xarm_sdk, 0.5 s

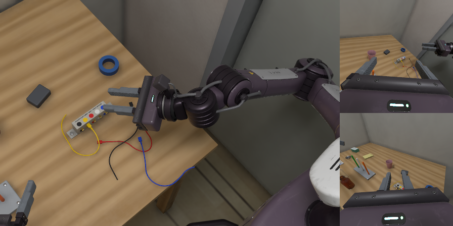R 517 96 1056, 73 58 -36, 64 -76 8, 30. L 467 385 1089, 67 -65 -37, -61 -76 23, 110. Camera 144 334 1919, 28 -34 -90, -61 -78 10
right.set_servo_cartesian([516.5, 95.7, 1055.7, 167.4, -68.1, 51.6])
right.set_gripper_position(232)
left.set_servo_cartesian([466.7, 384.7, 1089.4, 147.5, -64.2, -8.9])
left.set_gripper_position(850)

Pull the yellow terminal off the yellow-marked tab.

right.set_servo_cartesian([520.5, 115.2, 990.1, 176.7, -62.7, 23.6])
left.set_servo_cartesian([466.6, 384.8, 1089.3, 147.6, -64.3, -9.0])
